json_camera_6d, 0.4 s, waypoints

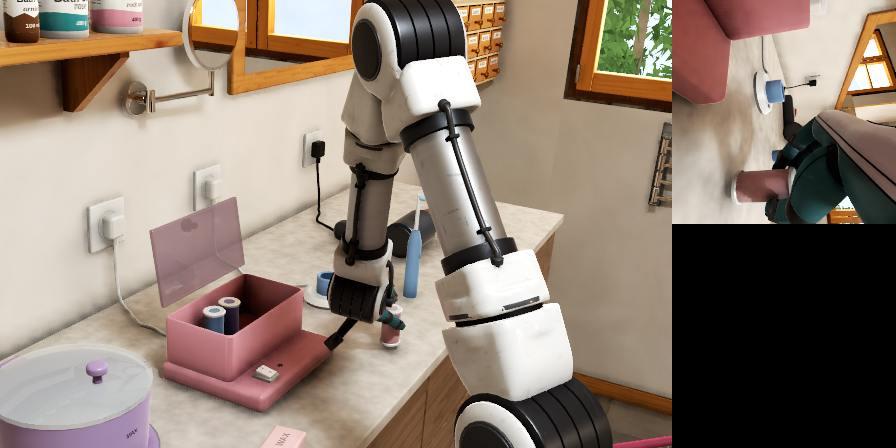R 92 150 1320, 57 50 65, -40 -52 75, 24, tips 15 24 124, 24 64 126, 7 63 125, -10 41 63. Camera 624, 6 -94 -32
{"arm": {"position": [0.092, 0.150, 1.320], "rotation": [-0.717, 0.691, 0.093, -0.402, -0.518, 0.755], "gripper": 0.024, "thumb": [0.015, 0.024, 0.124], "index": [0.024, 0.064, 0.126], "middle": [0.007, 0.063, 0.125], "ring": [-0.010, 0.041, 0.063]}}

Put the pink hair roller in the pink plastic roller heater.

{"arm": {"position": [0.064, 0.088, 1.292], "rotation": [-0.717, 0.690, 0.093, -0.401, -0.519, 0.755], "gripper": 0.009, "thumb": [0.016, 0.033, 0.122], "index": [0.023, 0.059, 0.124], "middle": [0.006, 0.058, 0.123], "ring": [-0.010, 0.041, 0.059]}}
